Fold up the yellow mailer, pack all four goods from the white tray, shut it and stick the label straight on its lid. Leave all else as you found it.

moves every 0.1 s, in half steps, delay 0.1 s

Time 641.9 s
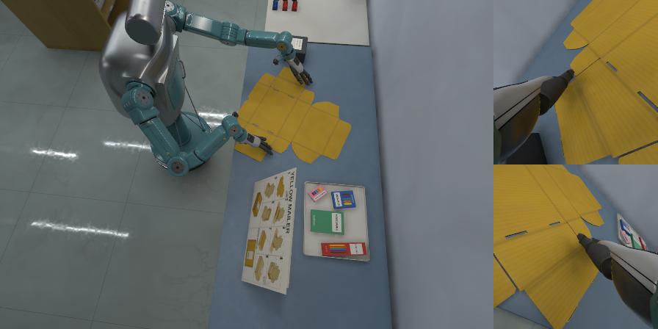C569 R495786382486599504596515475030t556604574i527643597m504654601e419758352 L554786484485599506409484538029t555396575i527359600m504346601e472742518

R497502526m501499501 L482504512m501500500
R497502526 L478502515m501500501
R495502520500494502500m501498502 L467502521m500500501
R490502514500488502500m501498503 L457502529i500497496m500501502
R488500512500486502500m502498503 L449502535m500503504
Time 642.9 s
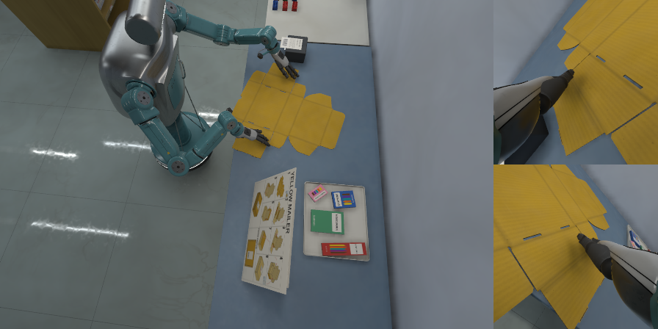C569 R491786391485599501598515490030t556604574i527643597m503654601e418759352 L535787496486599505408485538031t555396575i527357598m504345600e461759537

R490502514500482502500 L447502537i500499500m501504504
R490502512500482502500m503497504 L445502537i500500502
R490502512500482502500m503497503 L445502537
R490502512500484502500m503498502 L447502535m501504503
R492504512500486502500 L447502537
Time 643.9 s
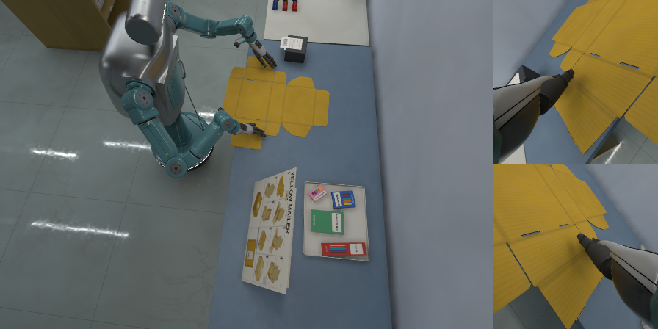C569 R486786397486599498598514513029t556604574i527643597m506653602e416759351 L506786515487599505409486538029t555396575i527356597m505348602e439768560

R490502506m500497503 L471504521m499503504
R490500502 L476498515
R497486480502494498500 L490480504500508500500m499503504
R509472454504488494500m500497503 L500462492498516498500
R534474441508482486500m499500500 L490462482494524494500m500499499
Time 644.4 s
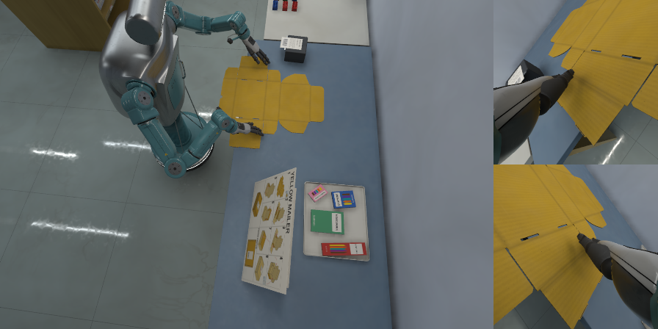C569 R485784395487599498598513516028t556604574i527643597m506651604e413757347 L499784520487599506410486541028t555396575i527356597m504350605e434767565

R559486442514478482500m499502498 L471478481492532492500m500497497
R577506458517478480500m499503497 L457498481490536492500
R589524474519478479500 L453508479488536494500
R596534483521476479500 L451512477488534494500
R598534485521478479500 L453512477490534494500
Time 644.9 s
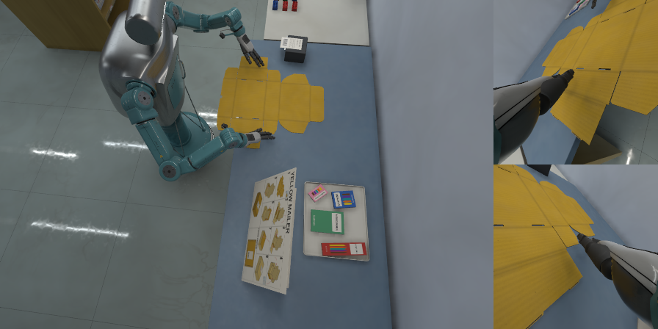C569 R503785384502599511593494536029t556604574i527643597m504653602e415756348 L490781514495600500426496567030t555396575i527356597m504347602e426767570

R598534485521478479500 L457514477490534494500
R596534487522478481500 L459514475490534494500
R584530492518482484500 L461512475490532494500
R570526494514486486500 L465512475490532494500
R548516499510490488500 L465512473490532494500
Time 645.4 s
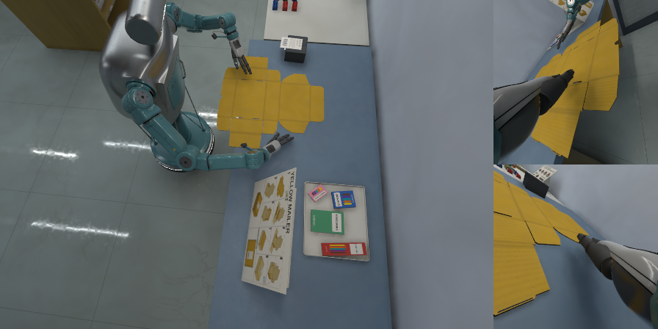C569 R527793382514594531583472549029t556604574i527643597m504653602e434754363 L479784507500600492449507586030t555396575i527356597m504347602e418769571

R522508503 L465514469490532494500
L463514465488534494500
L463514463488536494500
L467512463490534494500
L471510465492530494500
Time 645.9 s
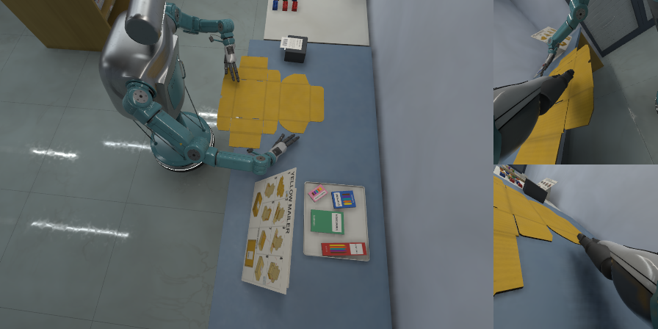C569 R532795382517592535580467551029t556604574i527643597m504653602e438752366 L470787498502598482479518596030t555396575i527356597m504347602e415771570

L479506475492522496500
L492504488496510498500
hold
L500500500
hold
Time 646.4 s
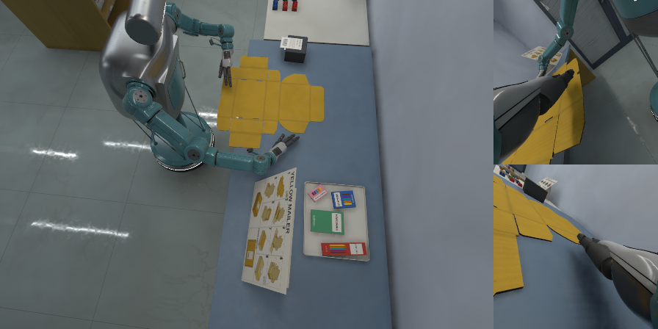C569 R532795382517592535580467551029t556604574i527643597m504653602e438752366 L467789493502597477492523597030t555396575i527356597m504347602e415772569

L500504500e498506494
L504522500e490510490
L506540500500498500500
L504544498
L502540500
L502534500
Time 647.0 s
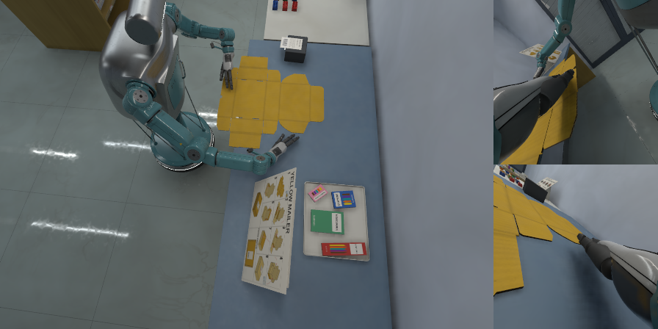C569 R532795382517592534580467551029t556604574i527643597m504653602e438752366 L467795493502597477491523597030t555396575i527356597m504347602e412774567

R502500504 L500532500
R509502522 L500520500m500502502
R515502544502498500500
R522502561 L500502500m500502502
R526502571502498502500
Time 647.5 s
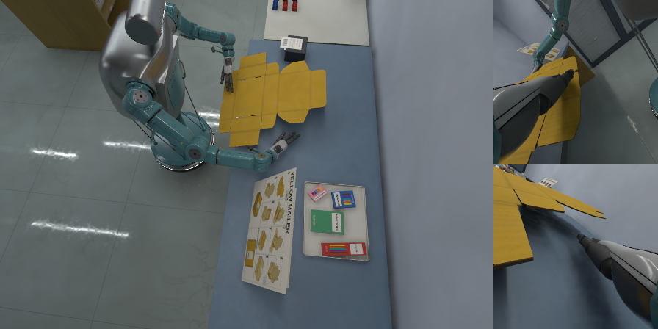C569 R534795388516592535579466551029t556604574i527643597m504653602e440753370 L468801493502597477491523597031t555396575i527356597m505345600e410774566

R526504573504498502500 Lm500503504
R526504573 Lm500504504
R522504563502500500500
R517502552502500500500 L500496500
R511500530 L502476500m499503504
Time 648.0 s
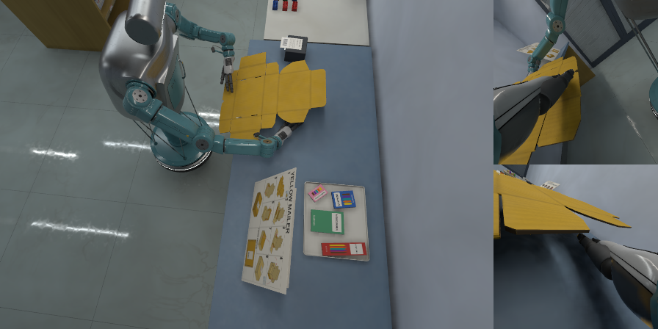C569 R540796406515591538579466551029t556604574i527643597m504653602e446751380 L467801493502597477491523597030t555396575i527356597m505346601e410774566

L504454500500498502500m499504504
L510444496498494504500
L518446490494488506500m500499499
L532466481490480510500m500497497
L541486475486474512500m500497497e513520468
